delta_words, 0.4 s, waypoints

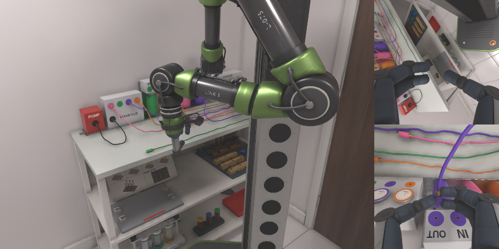R 141 414 1621, -15 98 16, -75 -1 -66, 5, tips 0 -9 127, 12 13 131, -12 13 132. L -25 383 763, 20 77 61, -18 64 -75, 21, tips 0 20 130, 12 -18 131, -12 -18 131. Base. Camera 591, -1 40 92, 100 4 0

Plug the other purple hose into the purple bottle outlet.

R left 1 down 1 away 2 tipaway 0 close 5t500508496i500491495m500490494 L near 1 close 1t500500500i500500500m500500500 B500500500
